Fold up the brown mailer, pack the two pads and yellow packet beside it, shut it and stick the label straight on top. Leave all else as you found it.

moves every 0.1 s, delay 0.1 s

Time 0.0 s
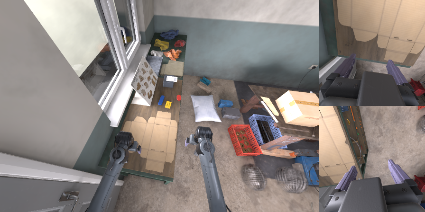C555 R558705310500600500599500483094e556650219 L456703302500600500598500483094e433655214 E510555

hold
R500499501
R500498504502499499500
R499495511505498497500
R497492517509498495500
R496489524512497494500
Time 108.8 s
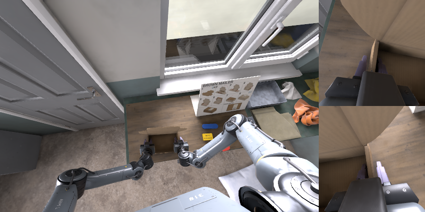C569 R535735275496580560600499508029e589631275 L479734271496579561600499508030e414637219 E483569

R503502501504500499500e494505496 L498501497503500501500
R502501500497501499500 L500500496496500500500
R501501498490501499500 L501500498489500499500
R498499498485500499500 L502498498485500499500
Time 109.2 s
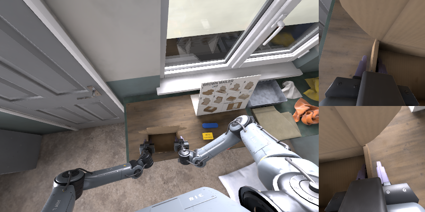C569 R536734275498583555600498507029e594630273 L479733270495583555600500508030e412636219 E483569

R497497498483500499500 L501497497483501499500e496502484
R499496498483500500500 L501497497482501498500
R501496499484500500500 L500497498484500498500
R502498500490500499500 L499499498490500499500
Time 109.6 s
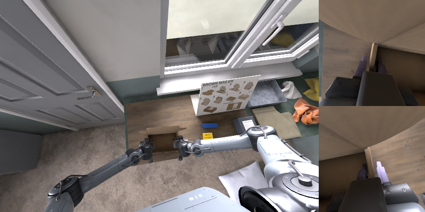C569 R535733274499594533600498507029e609629263 L479732269498594533600500508030e411638211 E483569

R501500500 L499500499
hold
hold
hold
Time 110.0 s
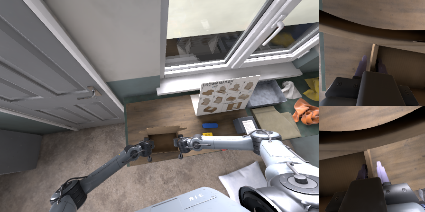C569 R536732274500596527600498507029e611630258 L479732269498596527600500508030e413640208 E483569

hold
L500501501
R500501501 L500501503
L501501503
hold
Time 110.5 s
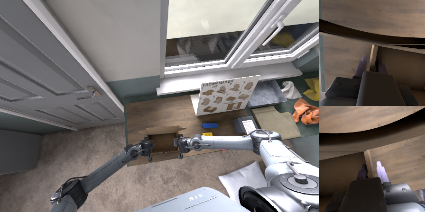C569 R536732274500596527600498507029e611630258 L479732270498596527600500508030e413640209 E483569

hold
hold
R499479496498500500500e508495498 L499478495498500500500
R500459493497499500540e516493491 L497456491497500500500
R509460495498495500540 L491456491497504499500
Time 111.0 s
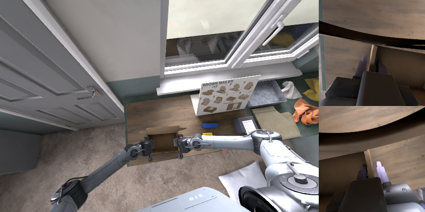C569 R535729273500597526600498507029e613630258 L479728269498597526600500508030e413640207 E483569

R518473497499490499540 L486467492497508498500
R522485501499486499540 L484476494497513498500
R522495503500484499540 L483484495498517497500e490495494
R522500504500483500538 L483489496498518497500e484491501
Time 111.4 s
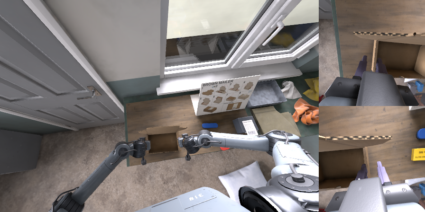C569 R542716272497597524598498521039e622622257 L474713265504597522600497496030e411641197 E483569

R521502503500482500500 L482491496497518497500
R522503504500482499500 L483491495497519496500
R522503503500482499500 L481491495497519496500
R522503503500482500500 L481491496497518496500
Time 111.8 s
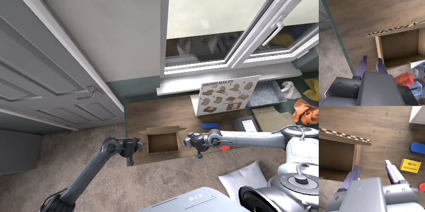C569 R551716274492597523589497546077e630612259 L467708263514598516595491469030e404637197 E483569

R523502503500483500500 L483491496497518496500e480484511
R522502503500483500500 L484489498497518497500e476478518
R521503503500482500500 L485487501498518497506e476475522
R522503504500482499500 L490486506501518495500e479475518
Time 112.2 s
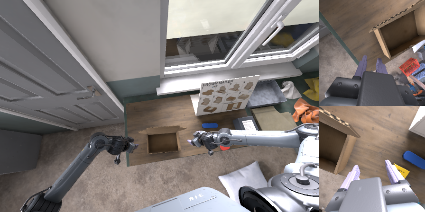C569 R561717275486597520573497568077e635604259 L459703261523597507582485444030e395630201 E483569

R523502503500483499500 L496486510504517494500e484481511
R523502502500483500500 L501487513506516493500e491488506
R523503502500482500500 L506488515507516493500
R522502503500482500500 L507489516508516493500
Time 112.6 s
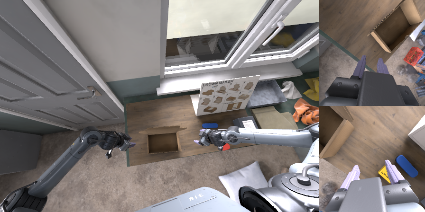C569 R571718276482597516552496585077e639597258 L457697265532595505563482424036e388621207 E483569

R522502503500483499500 L508489516508515493500
R522503502500483499500 L508489515508515493500
R523503503500482500500 L509489516508516493500
R522502503500482500500 L509489515507516493500
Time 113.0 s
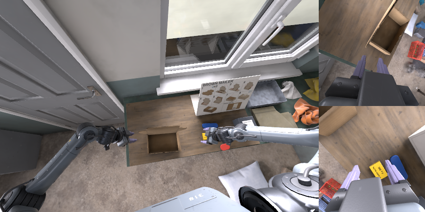C569 R581719277480597510527495596077e641592258 L460692272543590507541487410036e387620209 E483569

R523502503500483499500 L509489515507516493500
R520505502500485499500 L508489515508515493500
R516506502500488500500 L507490513507514494500
R509504501500494500500 L505494508505509496500
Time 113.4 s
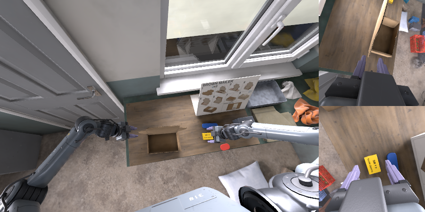C569 R590721279478597505501495600077e643589257 L464687279554584505517495402036e388619214 E483569

R503501501500498500500
hold
L499500500
hold
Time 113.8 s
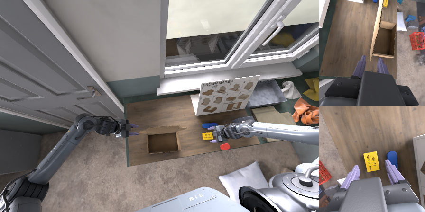C569 R592722279478597503495495600077e643589257 L466686281557582504509499400036e389619216 E483569

hold
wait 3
R499517499500500501500
R498533499
R497532498500500501500
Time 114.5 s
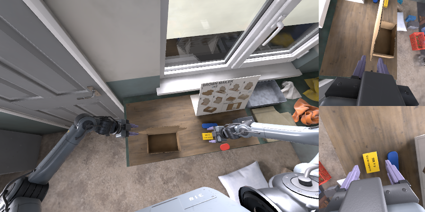C569 R592727279477597503495495600077e642591258 L466686281557582504509499400036e389619216 E483569

R500521500 L499499500
R502513501
R500509500 L500500500
hold
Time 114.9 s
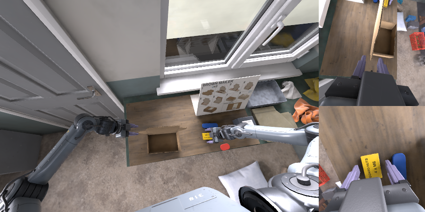C569 R592735279476597504495495600077e638600259 L465686281557582504509499400036e389619216 E483569

hold
R501501500500500500460
R501501500500500500460
R500500500500500500460
R500500500501500500460
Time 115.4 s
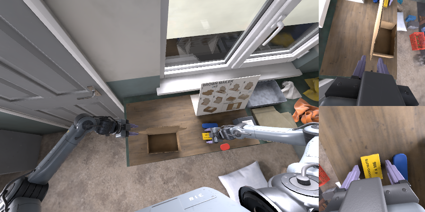C569 R592736278476597503495496600075e637601259 L465686281557582504509499400036e389619216 E483569

R500500501501500500460
R501500500500500500490
R501500500500500500490
R500500500500500500490
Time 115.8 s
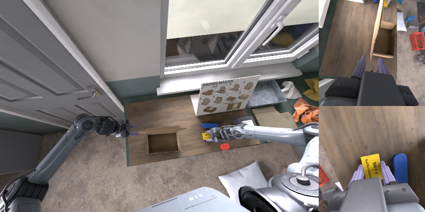C569 R592736279476597504495495600049e637601258 L465686281557582504509499400036e389619216 E483569

hold
hold
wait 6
R500490500
R499478500
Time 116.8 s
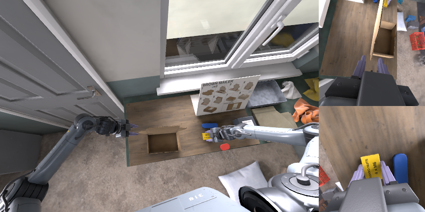C569 R592736278476597503495495600049e637601258 L465686281557582504509499400036e389619216 E483569

R496466499500499500500
R489459495
R475467488500499500500
R462480482e499498504
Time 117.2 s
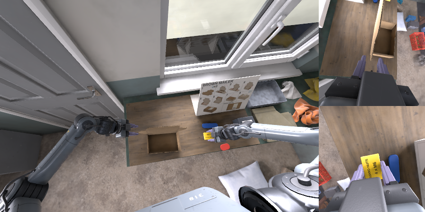C569 R588720277476597504495495600049e642591257 L465686281557582504509499400036e389619216 E483569

R453487478500499500500
R453489479500499500500
R452492481499499500500
R450494486
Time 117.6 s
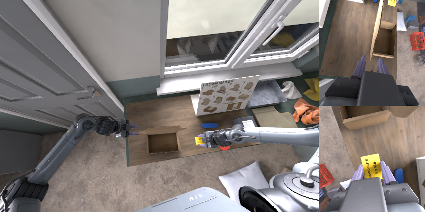C569 R569715268477597503493495600049e641592259 L465685281557582504509499400036e389619216 E483569

R449496492
R449498496
R448499498
R448499499e466531517
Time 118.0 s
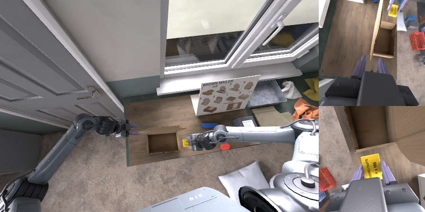C569 R546713264476597503493495600049e632605264 L465685281557582504509499400036e389619216 E483569

R448499498e462530517
R448499499e459529514
R448499499e457528512
R448499498e454526510
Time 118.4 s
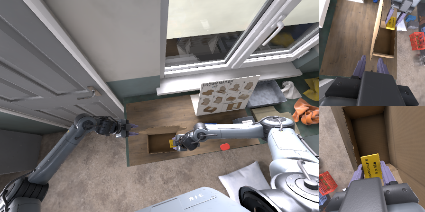C569 R523713264476597503493496600049e616619270 L465686281557582504509499400036e389619216 E483569

R448500499e453524508
R451505500e454521505
R464520501e464516500
R479533502e476511497
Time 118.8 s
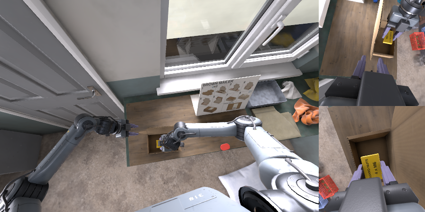C569 R501715264476597503493496600049e595630274 L465686281557582504509499400036e389619216 E483569

R492536502
R499531502
R501525501
R501520501
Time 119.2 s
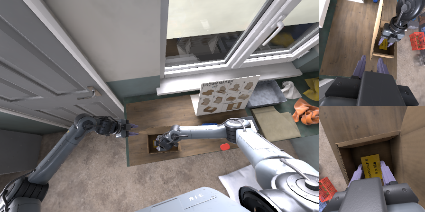C569 R498730264477597502493496600049e587634272 L465686281557582504509499400036e389619216 E483569

R501514500
R501509500501500500513
R501505501
hold
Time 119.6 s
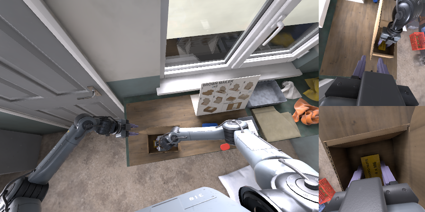C569 R498735265477597503493495600049e585635271 L465686281557582504509499400036e389619216 E483569

hold
hold
hold
R500478498
R502456496
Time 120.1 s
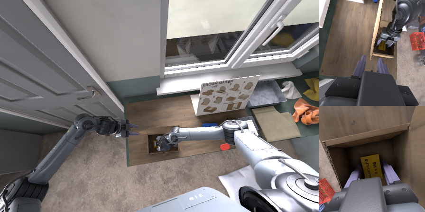C569 R498735265477597503493495600062e585635270 L465686281557582504509499400036e389619216 E483569

R512452498500499500500e522487509
R523459498
R537474500499498500500
R548490500499498500500
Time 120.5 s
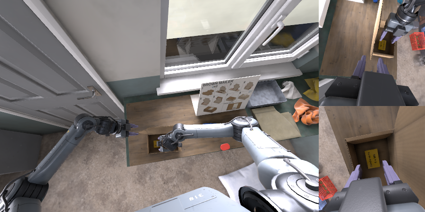C569 R503717263476597503492495600062e594630273 L465686281557582504509499400036e389619216 E483569

R554498500500498500500
R553499501500497500500
R552499502500497500500
R553500501500497500500
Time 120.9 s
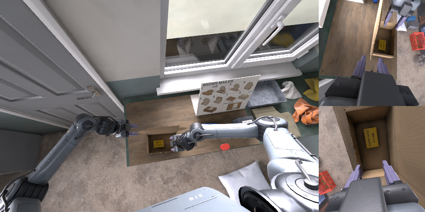C569 R525714264476597502488495599062e615620270 L465686281557582504509499400036e389619216 E483569

R553500500500497500500e537466489
R553500501500498500507
R552500502500498500500
R553501500500497500500
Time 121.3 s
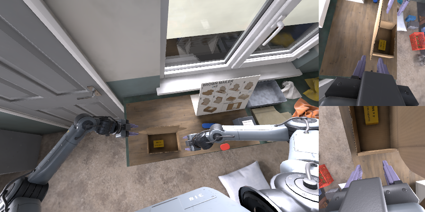C569 R548714264476597501484495599062e631605265 L465686281557582504509499400036e389619216 E483569

R552503498500497500500
R553505497500498500500
R552506496500498500500
R552506496500497500500
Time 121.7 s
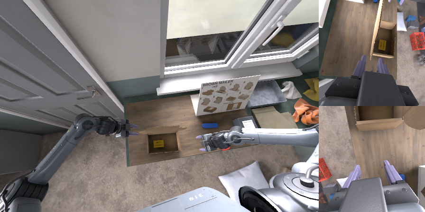C569 R571715264476597500480495598069e641592258 L465686281557582504509499400036e389619216 E483569

R552506496500497500500
R552506495500498500500
R552506495500498500500
R552507495500497500500
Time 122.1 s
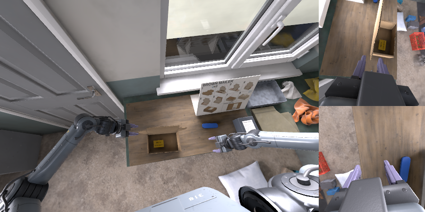C569 R594717262476597499477495597069e646583254 L465686281557582504509499400036e389619216 E483569

R551506495500497500500
R548506496500498500500
R536507497
R521507498500499500500
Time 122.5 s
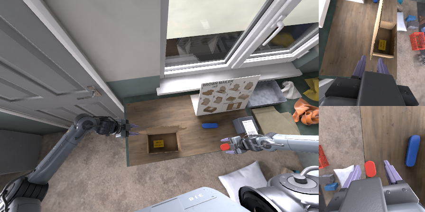C569 R617720260476597498473495596069e647579251 L465686281557582504509499400036e389619216 E483569

R508505499
hold
R501500500
hold
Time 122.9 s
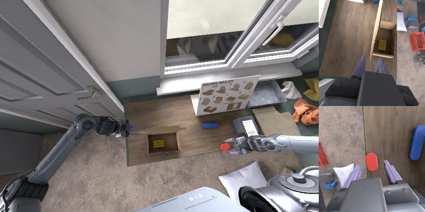C569 R622722259476597498472495596069e647580251 L465686281557582504509499400036e389619216 E483569

R500502500
R499516500500501500500
R499529500500502500500
R499529499
R500521499
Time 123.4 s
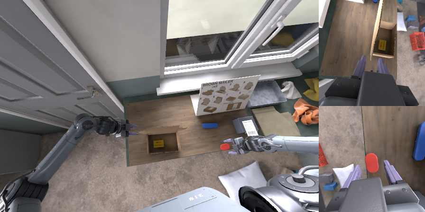C569 R622729259476597498473495596069e646586252 L465686281557582504509499400036e389619216 E483569

R501513500
R500508501e496507504
R500504501
hold
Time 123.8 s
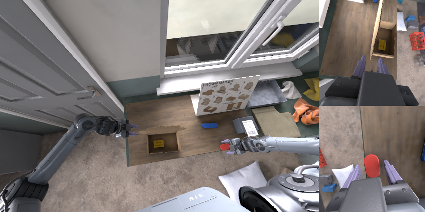C569 R622736259476597498473495596069e643592253 L465686281557582504509499400036e389619216 E483569

hold
R500500499500500499460
R500500500500500500460
R500500500500500500460
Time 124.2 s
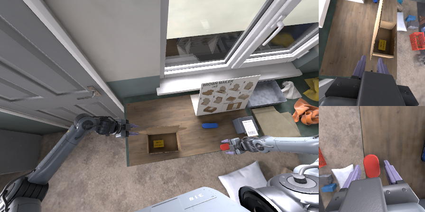C569 R622736259476597498473495596069e643593253 L465686281557582504509499400036e389619216 E483569

hold
R500500500500500500460
R500500500500500500460
R500500500500500500490
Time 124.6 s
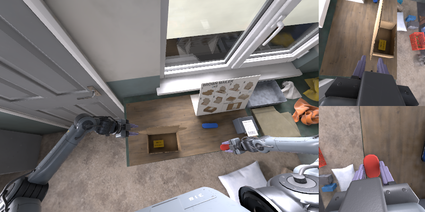C569 R622736259476597498473495596043e643593253 L465686281557582504509499400036e389619216 E483569

R500500500500500500490
R500500500500500500490
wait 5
R500489500500501500500
R499477500500502500500
R494465501500503500500
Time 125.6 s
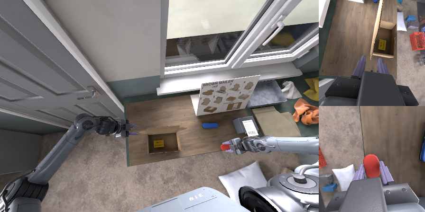C569 R622733259477597498474495597043e644591253 L465686281557582504509499400036e389619216 E483569

R484460502500503501500
R468470504500504500500
R453485505500504500500
R444493505500504501500
